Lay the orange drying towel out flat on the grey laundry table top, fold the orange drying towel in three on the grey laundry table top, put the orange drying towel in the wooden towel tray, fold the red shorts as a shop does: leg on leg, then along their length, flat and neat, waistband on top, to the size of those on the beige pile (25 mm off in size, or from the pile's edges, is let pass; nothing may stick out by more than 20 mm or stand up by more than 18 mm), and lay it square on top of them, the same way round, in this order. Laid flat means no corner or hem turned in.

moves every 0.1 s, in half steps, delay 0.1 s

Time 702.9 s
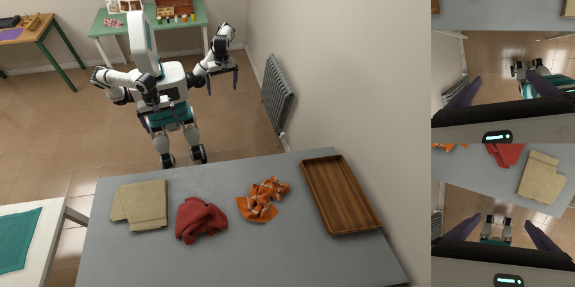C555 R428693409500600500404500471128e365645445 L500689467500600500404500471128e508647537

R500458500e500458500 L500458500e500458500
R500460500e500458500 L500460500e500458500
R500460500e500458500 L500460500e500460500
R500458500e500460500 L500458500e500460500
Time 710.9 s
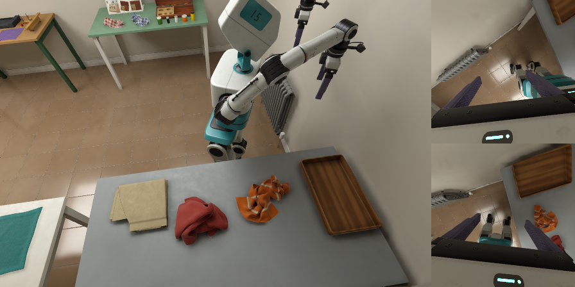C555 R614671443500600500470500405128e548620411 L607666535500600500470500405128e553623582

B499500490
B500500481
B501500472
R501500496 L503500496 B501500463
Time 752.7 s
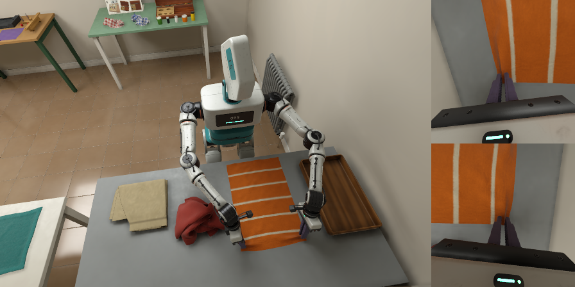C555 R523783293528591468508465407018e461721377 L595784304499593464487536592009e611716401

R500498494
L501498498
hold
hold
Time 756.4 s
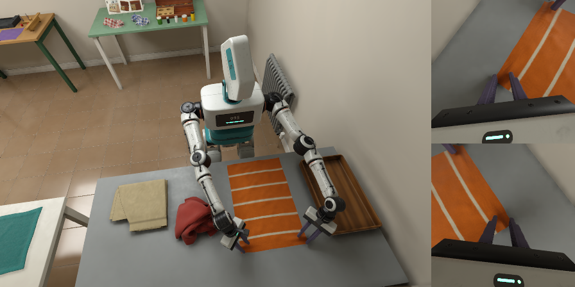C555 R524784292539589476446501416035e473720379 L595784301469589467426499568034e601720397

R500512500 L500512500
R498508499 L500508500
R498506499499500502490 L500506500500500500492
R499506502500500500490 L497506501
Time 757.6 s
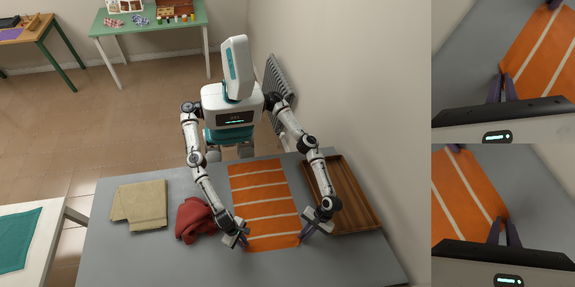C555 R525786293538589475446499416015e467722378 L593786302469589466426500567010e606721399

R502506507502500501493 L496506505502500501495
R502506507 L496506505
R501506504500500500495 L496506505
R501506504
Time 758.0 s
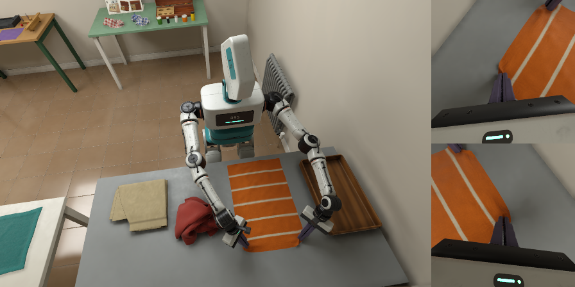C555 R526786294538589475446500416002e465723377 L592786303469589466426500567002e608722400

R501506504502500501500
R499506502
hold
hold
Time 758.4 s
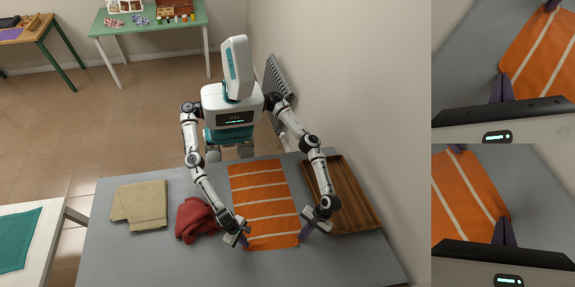C555 R526786294538589475446500416002e465723377 L592786303469589466426500567002e608722400

R500490508499496504500 L500490508500504494500
R498476512498494508500 L500476515499508489500
R496466513497492510500 L499466516499508489500
R498464514497492510500 L499464516499508491500
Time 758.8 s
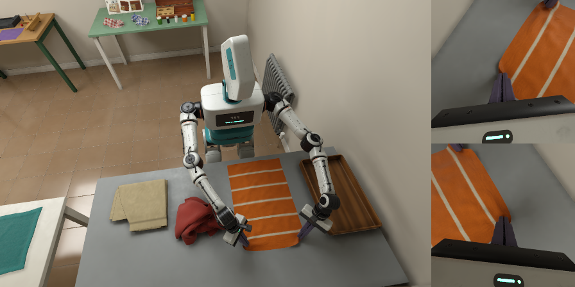C555 R526782296536590475449497414002e462721377 L592782305472590467429504570002e613719403

R498466512495492509500 L499466516499508491500
R497466516494490511500 L499466516499510489500
R497466524493488510500 L497468524497512489500
R496468532492486512500 L498468533494514486500
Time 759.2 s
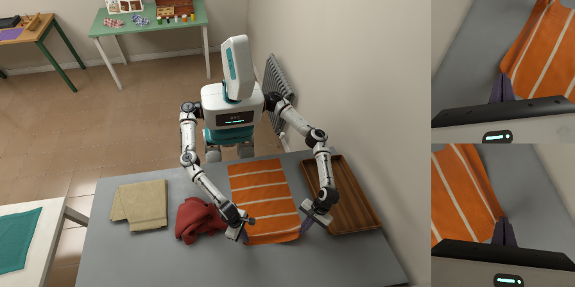C555 R526776299531591474455490411002e459718376 L592776308476591467433509574002e616716405

R496470539491484514500 L496470539492516485500
R494470538489482513500 L496470539494518486500
R494472538490482512500e466476502 L496470539494518486500
R494474538489484513500 L496472539494516486500e529478528
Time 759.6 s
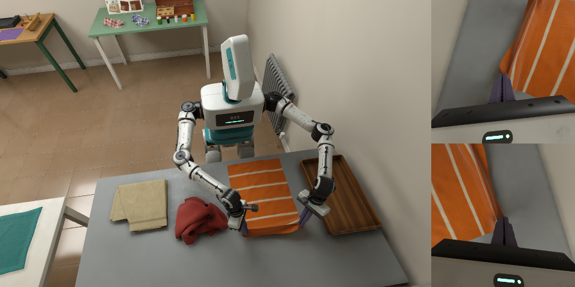C555 R524768308525592470468478408002e449713376 L591768317483592464446522581002e626712413

R493478542488482513500 L497478543492516485500e532480533
R494484546486480512500 L498486546490520484500e535488540
R493490550486480512500 L495490549488522484500
R493488548486480512500 L495490549488520486500
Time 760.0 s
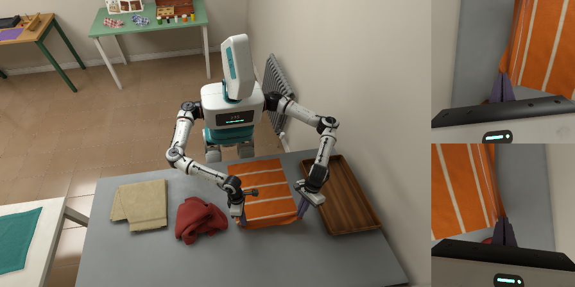C555 R523764316522591464482468407002e444710377 L590764325488591460458532585002e632709419

R491490548486480512500 L497490549488520486500
R489492547486480512500 L498492547490520486500
R491502548484480510500 L498500547488520486500
R491510548485478508500 L500510548487522488500
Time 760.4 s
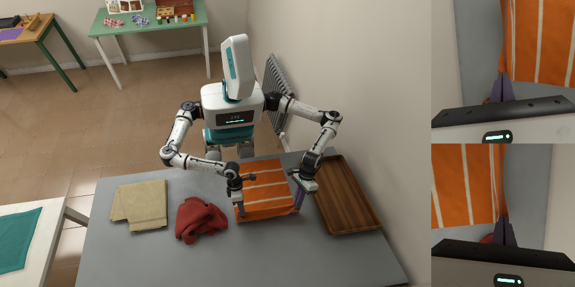C555 R522761327520588457499456410002e437707378 L589762336491588453476544586002e639709428

R491516548485478508500 L499516550487522489500
R491518548483478507500 L497516549487522489500
R489518547484478505500 L498518547487522489500
R490518545486478506500 L498518547487522489500
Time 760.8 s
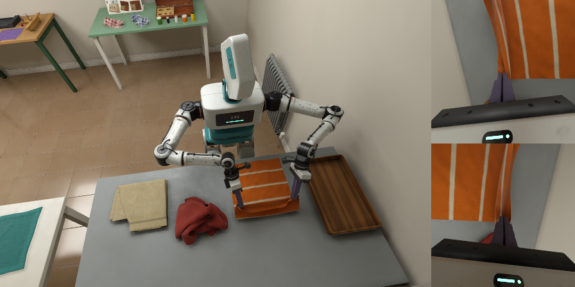C555 R521765339525582449518444419002e428709380 L587764348489582444496556583002e646712442

R492522539486480504500 L499524542488520492500
R493530536486482504500 L499530535489518494500
R492532531489484503500 L500532534489518496500
R492532531489484501500 L501532532489518496500
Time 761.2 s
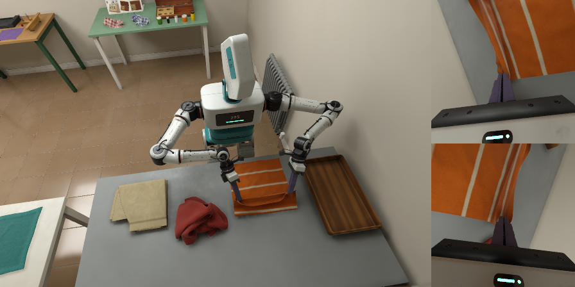C555 R520769347531577445530437429002e424712382 L586769356485578439510563577002e649714451

R494532532487482500500 L501532532489518494500
R493532529489484503500e482520509 L501532532489516494500
R495528522491488501500e489516507 L501528523492512498500
R496524513496492499500e491514508 L504524514496508499500
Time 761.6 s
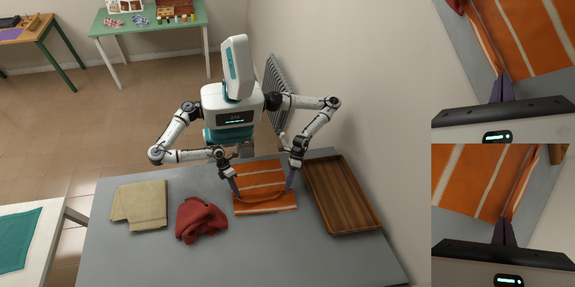C555 R518776355539572442540431440002e418718385 L585776364477572434523569568002e650717464

R495524509498494499500e489514507 L503522509498506499500
R496524507498496499500e492516506 L503524509497504501500
R498522508498496499500e492518506 L504524508496504501500
R498522508498496499500e490514505 L504524508498504499500
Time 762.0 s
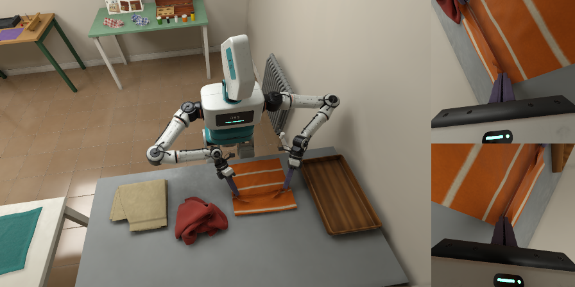C555 R518780357542570443541429443002e416720386 L585780366474570434525571566002e651717466

R497516503 L505516504
hold
R499502497500500500500 L504502499500500500500
hold
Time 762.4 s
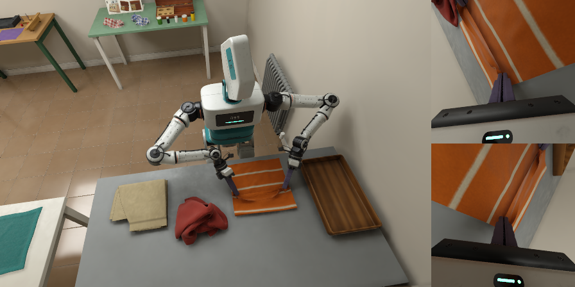C555 R518783359544570443542428445002e415722387 L585783367472570434526572564002e651717468

R497502497
hold
hold
R497502501 L504504501
R497504503499502502511 L503504505499498497510
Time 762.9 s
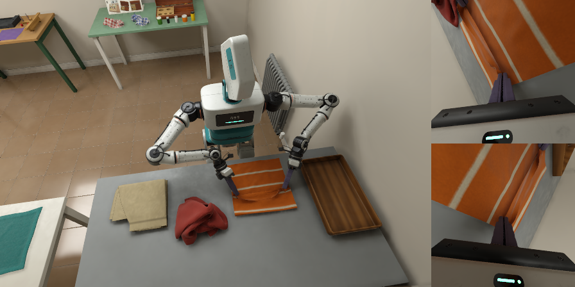C555 R518783359545569443542428445002e415722387 L585783367472569434526572564002e651717468

R500500500 L502498501
R504494495499500502523 L502494494501500498523
R506490489 L499492489
R507490490500500500517 L495490490500500500523
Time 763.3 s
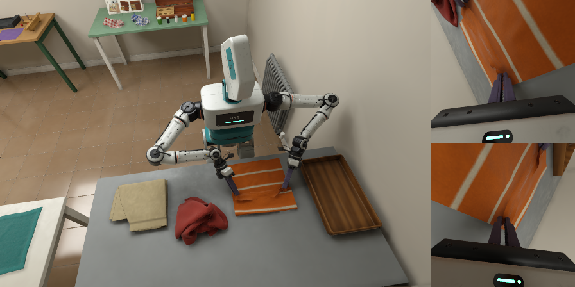C555 R518782358544569443543428445025e416721386 L585783367473570434527572564024e651717467

R507490492 L497488491
R506492494500500500513 L497492491500500500513
R507490492 L497490489
R504492495 L498492493
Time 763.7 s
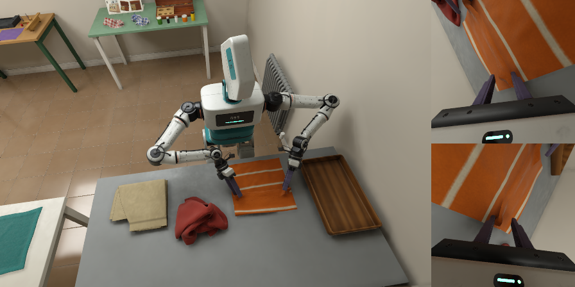C555 R519780357544569443542428445050e417720386 L584780365473569433527572564050e651717466

R496492505 L503494505
R488496517 L507496519
R485498522 L511498526
R483500522 L510500528
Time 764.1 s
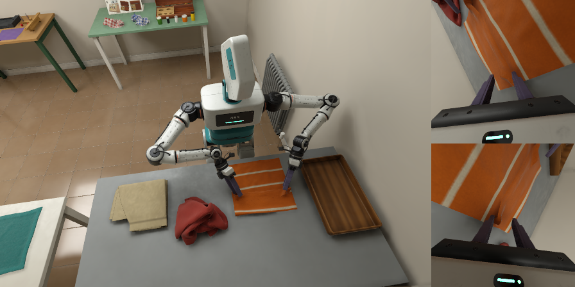C555 R518779358544569443542428445051e415720386 L585779367473569433527572564050e651716469

R481500521 L511500526
R482500524 L511498526
R483500522 L511498526
R483496522 L511496526
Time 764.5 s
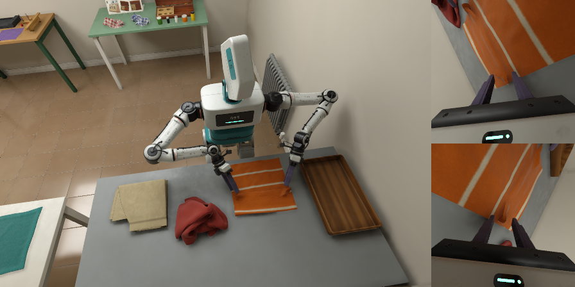C555 R514779363544569443542428445051e411720389 L587779373473569433527572564050e650715477

R483484522 L511484526
R486474519 L511470526
R493480508 L511464526e491498543
L512466523e491502543
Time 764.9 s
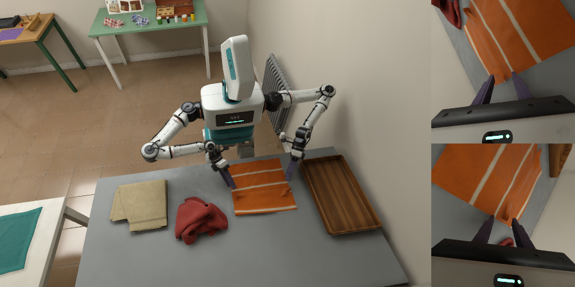C555 R511775368544569443542428445051e408718390 L589774379473569433527572564050e649713487

L507480513
hold
L500500500
hold
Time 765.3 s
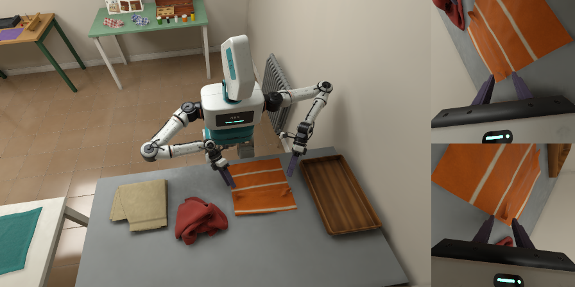C555 R511775367544569443542428445051e409718390 L591770381473569433527572564050e648714490

R500500500502502501497 L501500498502498501497
R500496492509508505500e515478486 L501500490511492497500
R501490484518514510500 L503500478520486496500
R500488479521516513500 L503498471523484495500
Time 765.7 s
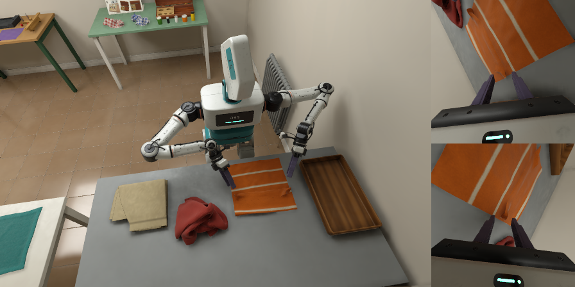C555 R511774366540573444542432440048e410717389 L591770380476573436525568569047e649714487

R500490479521516513495 L503498471523482495495
R500490481522518511500 L502498473523482493500
R502488482522518511500 L503498471523484493500
R502488482521516513500 L505498472523484493500
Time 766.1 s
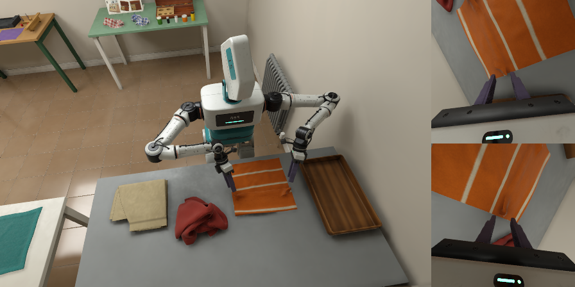C555 R511772362526585453538447425043e418709385 L591770374487585448518553583042e651714467

R502490480521516513500 L504498474523482495500
R505498478522516509500 L500504475524482497500
R507508479525518508497 L499510477528484498497
R507512479527518506500 L499512477528484498500e473484426
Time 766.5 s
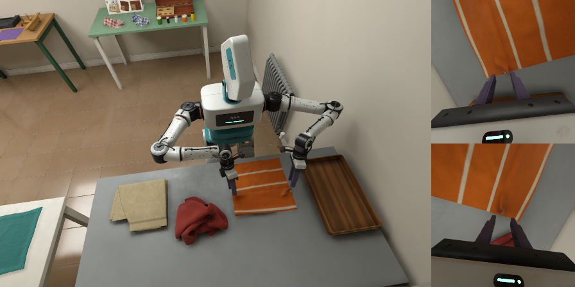C555 R512770357513593466532464412043e427706381 L592770368495593464508536593042e648713448

R507512477527516506500 L499512477527482500500
R509512478527516506500e543498488 L499510477527482500500
R509510478527516508500e545500489 L499512477527484500500
R509510478525518508500e547510490 L499512477527484500500
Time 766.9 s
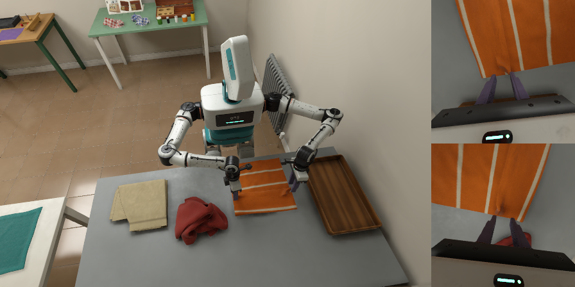C555 R514773352504599489520488403040e439706378 L592773362499599487494512599039e639710429

R509512480523516505500e549512490 L496510478525484500500
R504508487513510504500 L498506487515490498500
R499502496504504501500
R500498500 L500500500500500500500
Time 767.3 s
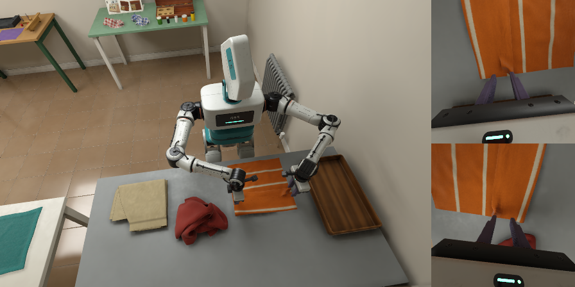C555 R515775350500600501513501401040e445708377 L591775359500600500486500599039e634709421

L500500500
L500500500
R501500498500498500504 L500500500500502500505
R507502498500484500500 L493502496500516500500
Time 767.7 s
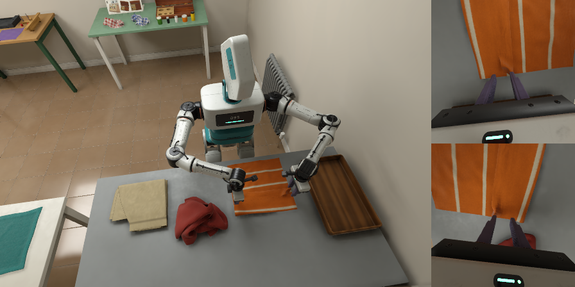C555 R515775349500600500513500401040e445708377 L591775359500600500486500599039e634709421

R512504495500470500508 L487504489500530500509
R514506494500466500500 L485504487500534500500
R516506495500464500512 L485504489500536500504
R516506495500464500500 L485506489500536500500
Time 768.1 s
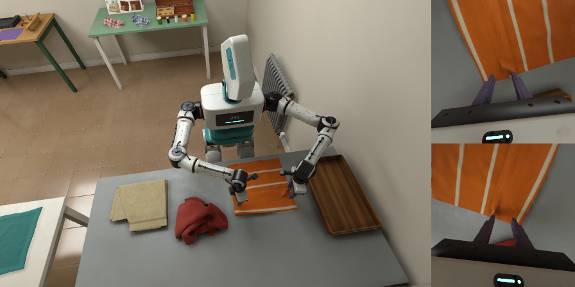C555 R518776348500600501537501407052e449709376 L588776357500600501511499599052e632710418

R514504494500466500504 L485506489498536499503
R514504494498466499500 L485504489498534499500
R514504494498464499504 L485504489500534500504
R514506494500464500500 L485504489500536500500
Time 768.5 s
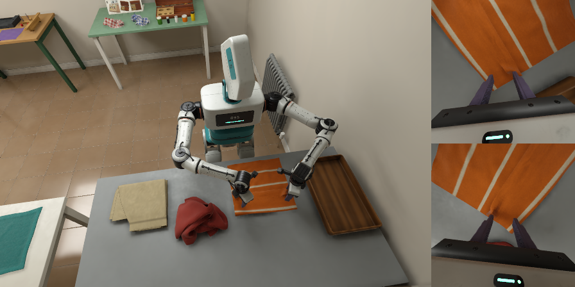C555 R521777347500600500560500420060e452710376 L585777355500600500537500593059e629711415

R515506492500466500504e516496501 L487506489500536500504
R515506492500466500500 L485506489499534502500
R516504495500464500504 L485506489500534500504
R516504495500464500500 L485504489500536500500
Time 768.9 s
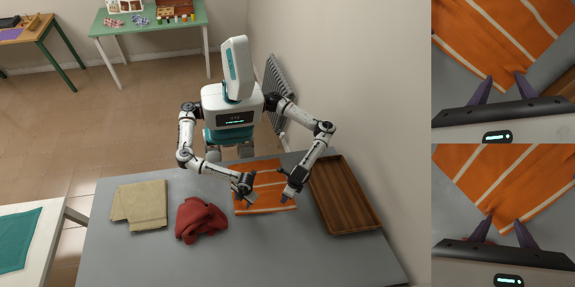C555 R525778345500600501580501439068e457711376 L581778352500600500561500579067e626712412

R514504494498464499504 L485504489500536500504
R514504494498466499500 L487504488500534500500e485496487
R516506495500466500504 L485506487500534500504e485496487
R516506495500464500500 L485506489500536500500
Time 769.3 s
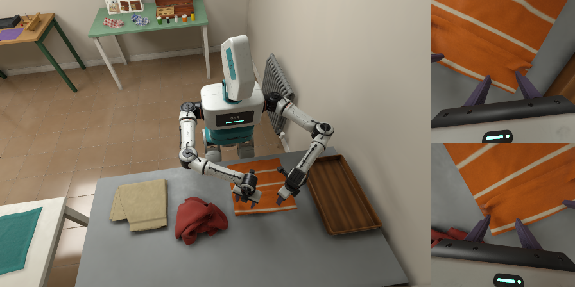C555 R528779344500600500592500460076e459711376 L579779350500600501578499563075e624712410

R513506493500466500500 L486506491500534500500
R508512496500480500500 L492510493498520499500
R503516499 L499516497
R502518501 L500520500
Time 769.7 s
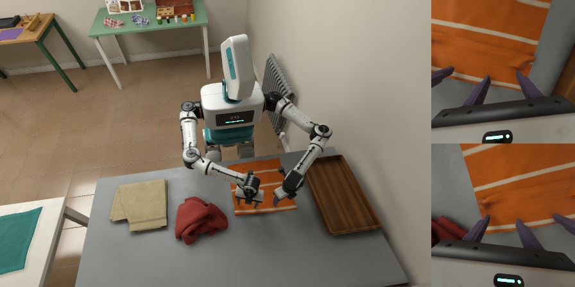C555 R530781343499600501598501478076e463712377 L576781348501600500589499546075e621713408

R500518500 L500518500
R500518500 L500518500
R500518500 L499516502
R500510508 L499510510
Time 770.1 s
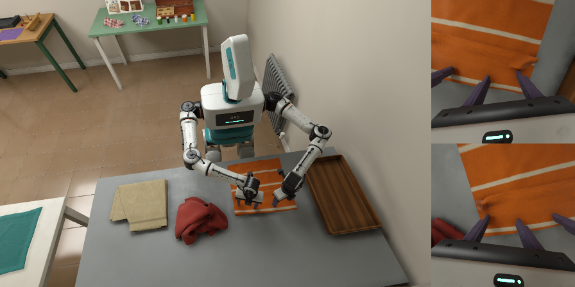C555 R530785343499600500598501478076e463714377 L576785348501600500589499547075e621715408

R497504518 L497504518
R495500522 L497500522
R496500520 L497500522
R498500520 L498500520
